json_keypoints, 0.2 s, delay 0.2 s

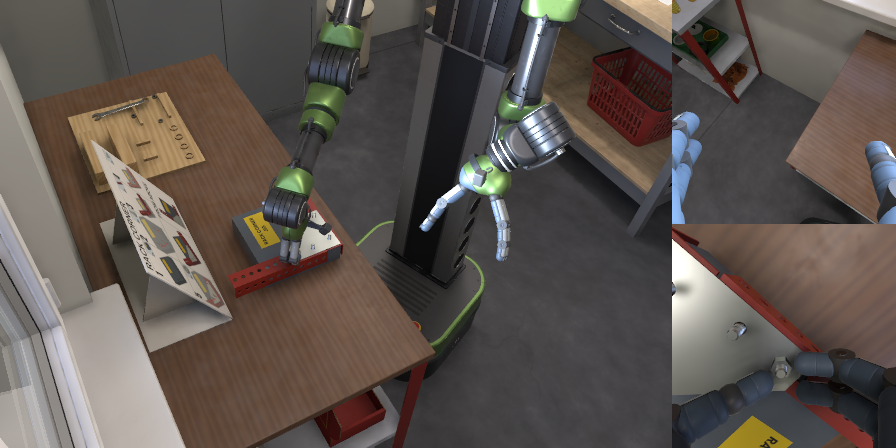R 554 -34 63, 1 1 -100, 90 44 1, 15, tips 0 -16 129, 12 16 131, -12 15 130. L 512 339 367, 62 16 -77, 12 -99 -11, 126, tips 0 75 145, 12 -74 147, -12 -74 147. Base. Camera 1267 600 1229, -54 -39 -74, -63 78 4
{"right": {"points": [553.2, -35.2, 183.1, 538.6, -41.9, 62.9, 569.7, -26.8, 63.2], "thumb": [0.0, -16.1, 128.9], "index": [11.5, 15.8, 130.8], "middle": [-11.5, 15.3, 130.3]}, "left": {"points": [437.5, 319.3, 459.2, 521.2, 266.5, 359.5, 503.1, 410.7, 375.1], "thumb": [0.0, 75.2, 145.4], "index": [11.5, -74.1, 146.5], "middle": [-11.5, -74.1, 146.5]}, "base": [0.0, 0.0, 0.000]}

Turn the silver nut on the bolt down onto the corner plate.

{"right": {"points": [555.6, -29.7, 183.9, 554.7, -46.6, 63.8, 556.8, -11.9, 63.9], "thumb": [0.0, -15.5, 128.4], "index": [11.5, 15.7, 130.8], "middle": [-11.5, 15.5, 130.2]}, "left": {"points": [436.8, 319.3, 459.5, 520.5, 266.5, 359.8, 502.5, 410.6, 375.3]}, "base": [0.0, 0.1, 0.000]}
